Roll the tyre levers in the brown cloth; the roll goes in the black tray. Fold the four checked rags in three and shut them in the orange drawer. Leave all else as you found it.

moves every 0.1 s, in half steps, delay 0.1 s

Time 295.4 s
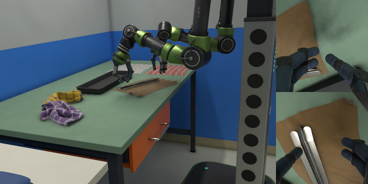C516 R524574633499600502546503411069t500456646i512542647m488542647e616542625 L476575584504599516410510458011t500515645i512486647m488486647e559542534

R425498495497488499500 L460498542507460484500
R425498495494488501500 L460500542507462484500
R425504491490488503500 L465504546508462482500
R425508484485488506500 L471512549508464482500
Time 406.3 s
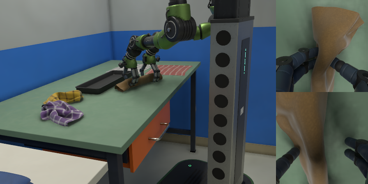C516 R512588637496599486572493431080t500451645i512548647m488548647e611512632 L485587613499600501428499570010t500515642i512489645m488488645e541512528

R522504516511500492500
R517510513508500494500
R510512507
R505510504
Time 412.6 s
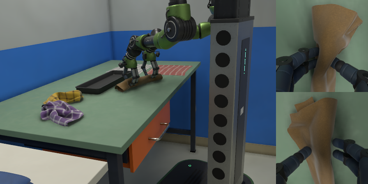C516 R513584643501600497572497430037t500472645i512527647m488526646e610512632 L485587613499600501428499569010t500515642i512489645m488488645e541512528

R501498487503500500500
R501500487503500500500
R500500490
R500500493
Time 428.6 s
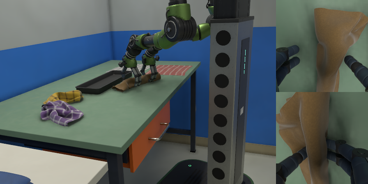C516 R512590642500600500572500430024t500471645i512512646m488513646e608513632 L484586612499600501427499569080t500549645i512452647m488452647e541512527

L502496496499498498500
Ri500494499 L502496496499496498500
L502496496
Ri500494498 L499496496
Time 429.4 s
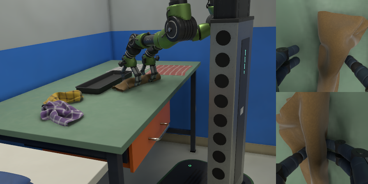C516 R512590642500600500572500430023t500471645i512512646m488512646e608513632 L484585611500600500425500567080t500549645i512452647m488452647e541511527

hold
hold
hold
hold
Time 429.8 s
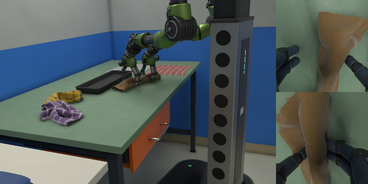C516 R512590642500600500572500430023t500472645i512512646m488512646e608513632 L484585611500600500425500566080t500549645i512452647m488452647e541511527

Ri500494498
Rt500508498
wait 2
L500496497t500501500i500499500m500498500
L499492498t500502500i500498500
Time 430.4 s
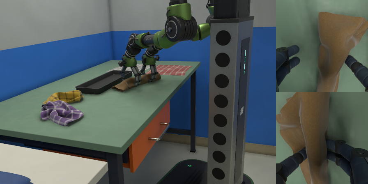C516 R512590642500600500572500430022t500472644i512512646m488512646e608513632 L484585611500600500425500566080t500549645i512452647m488452647e541511527

L496484498m500498500
L492478496500498500500
L484476492499492498500
L477478485496488495500
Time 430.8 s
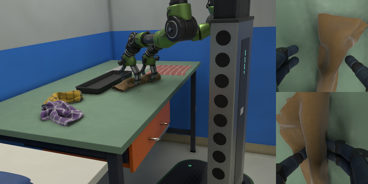C516 R512590642500600500572500430022t500473644i512512646m488512646e608513632 L484583610500600500425500566083t500551645i512450647m488451647e542511527

L473484483495484494500
L474488485495484494500
L479492488495486496500
L486496491496490498500
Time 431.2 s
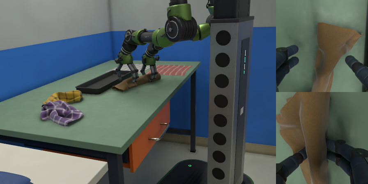C516 R512590642500600500572500430022t500473644i512512646m488512646e608513632 L480580608503600498420504560083t500551645i512450647m488450647e542512529

hold
hold
hold
hold
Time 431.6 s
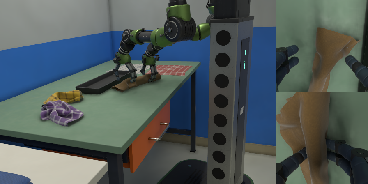C516 R512590642500600500572500430022t500473644i512512646m488512646e608513632 L478580607505600497418506556083t500551645i512450647m488450647e541512530

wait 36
L502500499
L503504500
L503510500500502500500
L502516503
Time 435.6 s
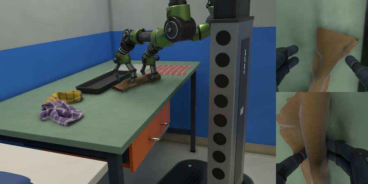C516 R512590642500600500572500430022t500473644i512512646m488512646e608513632 L478580607505600497418506556083t500551645i512450647m488450647e541512530

L504522505500504500500
L505526506501504502500
L505530504500504500500
L504532502
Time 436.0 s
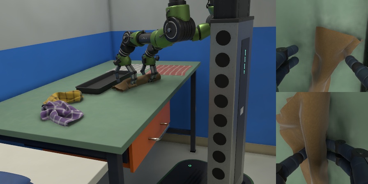C516 R512590642500600500572500430022t500473644i512512646m488512646e608513632 L478584608504600497419506558083t500551645i512450647m488450647e540512531

L503530500500502500500
L502526499
L502518499
L502510499
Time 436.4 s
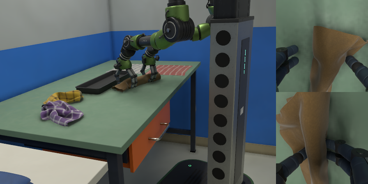C516 R512590642500600500572500430022t500473644i512512646m488512646e608513632 L478588608504600496419506559083t500551645i512450647m488450647e540512532

L502506499
hold
hold
hold
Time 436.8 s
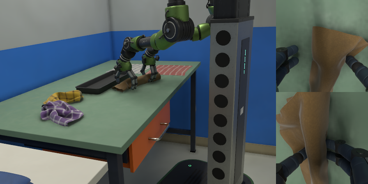C516 R512590642500600500572500430022t500473644i512512646m488512646e608513632 L478590608504600496419506559083t500551645i512450647m488450647e540512532

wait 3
L502500499
L502502499
hold
L502502499
hold
L502502499
hold
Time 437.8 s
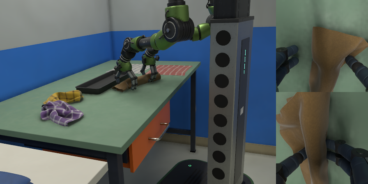C516 R512590642500600500572500430022t500473644i512512646m488512646e608513632 L478590608504600497419505559083t500551645i512450647m488450647e540512532

Lt500500501
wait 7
Lt500501500
Lt500502500i500498500m500498500
Lt500512499i500490500m500490500
Lt500523498i500483500m500482500
Lt500528496i500483500m500483500
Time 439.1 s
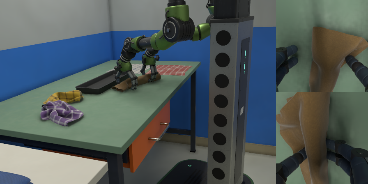C516 R512590642500600500572500430022t500473644i512512646m488512646e608513632 L478590608504600497419505559090t500554646i512447647m488447647e540512532

Lt500522496i500488500m500487500
Li500492499m500493499
Lt500503500i500496500
L499498498t500498502m500499500
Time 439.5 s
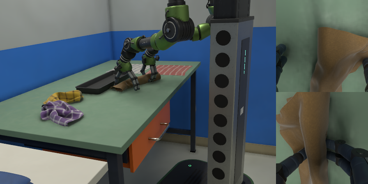C516 R512590642500600500572500430022t500473644i512512646m488512646e608513632 L478591608504600497419505559126t500583642i512429647m488428647e540512532

Lt500493503
Lt500493503
L500500497t500492502
L499502496t500494502
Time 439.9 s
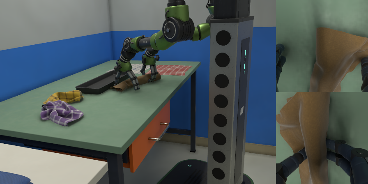C516 R512590642500600500572500430022t500473644i512512646m488512646e608513632 L478590608504600497419505559126t500578644i512427647m488427647e540512532

Lt500494501
L499502496
Lt500496501
L499502496
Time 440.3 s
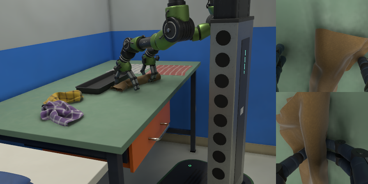C516 R512590642500600500572500430022t500473644i512512646m488512646e608513632 L478590608504600497419505559126t500574645i512427647m488427647e540512532

hold
hold
L498502497t500499501
hold
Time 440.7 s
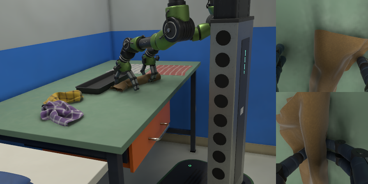C516 R512590642500600500572500430022t500473644i512512646m488512646e608513632 L477590607504600497420505559126t500573645i512427647m488427647e540512532

hold
L500502497
Lt500500501
hold
hold
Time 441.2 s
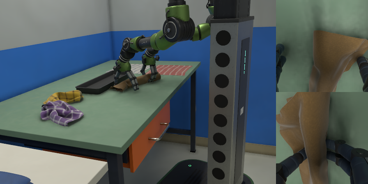C516 R512590642500600500572500430022t500473644i512512646m488512646e608513632 L477590607504600497420505559126t500573646i512427647m488427647e540512532

hold
Lt500499500
hold
Lt500500499
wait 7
Lt500499501
hold
hold
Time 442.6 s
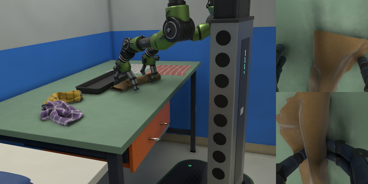C516 R512590642500600500572500430022t500473644i512512646m488512646e608513632 L477590607504600497419505559126t500574645i512427647m488427647e540512532

hold
hold
hold
hold
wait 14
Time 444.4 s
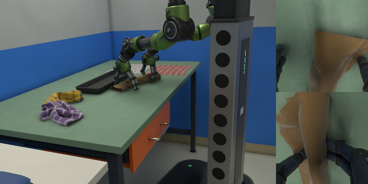C516 R512590642500600500572500430022t500473644i512512646m488512646e608513632 L477590607504600497419505559126t500574646i512427647m488427647e540512532

hold
hold
hold
Lt500499500
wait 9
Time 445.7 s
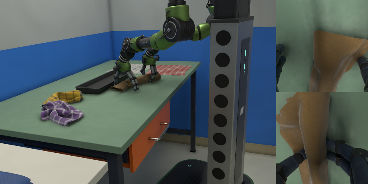C516 R512590642500600500572500430022t500473644i512512646m488512646e608513632 L477590607504600497419505559126t500574645i512427647m488427647e540512532

hold
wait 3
Lt500500501
hold
hold
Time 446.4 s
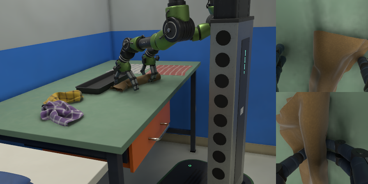C516 R512590642500600500572500430022t500473644i512512646m488512646e608513632 L477590607504600497419505559126t500575646i512427647m488427647e540512532

L502500499t500497500i500503500m500503500
Lt500488500i500511500m500511500
L502496499i500511500m500511500
L502492499t500489499i500510499m500510499
